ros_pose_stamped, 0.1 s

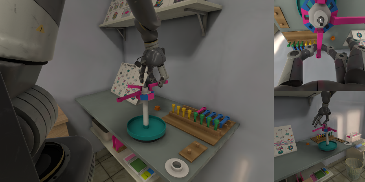R 480 -365 253, 21 -21 -95, 87 48 9, 7, tips 0 -17 175, 30 95 176, 0 13 177, -30 94 176. Base. Camera -177 -198 444, 94 -9 -33, -11 -99 -4
pose: {position: {x: 0.4799, y: -0.3646, z: 0.2534}, orientation: {x: 0.508, y: 0.848, z: -0.034, w: 0.147}}
gripper: {position: 0.0069}
thumb: {thumb_x: 0.0000, thumb_y: -0.0172, thumb_z: 0.1747}
index: {index_x: 0.0303, index_y: 0.0947, index_z: 0.1762}
middle: {middle_x: 0.0000, middle_y: 0.0130, middle_z: 0.1771}
ring: {ring_x: -0.0303, ring_y: 0.0944, ring_z: 0.1764}
base: {forward: 0.0000, left: 0.0000, turn_left: 0.000}

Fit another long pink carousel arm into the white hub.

pose: {position: {x: 0.4789, y: -0.3645, z: 0.2440}, orientation: {x: 0.508, y: 0.848, z: -0.034, w: 0.147}}
gripper: {position: 0.0000}
thumb: {thumb_x: 0.0000, thumb_y: 0.0077, thumb_z: 0.1621}
index: {index_x: 0.0303, index_y: 0.0952, index_z: 0.1758}
middle: {middle_x: 0.0000, middle_y: -0.0240, middle_z: 0.1552}
ring: {ring_x: -0.0303, ring_y: 0.0943, ring_z: 0.1765}
base: {forward: -0.0001, left: 0.0000, turn_left: 0.000}
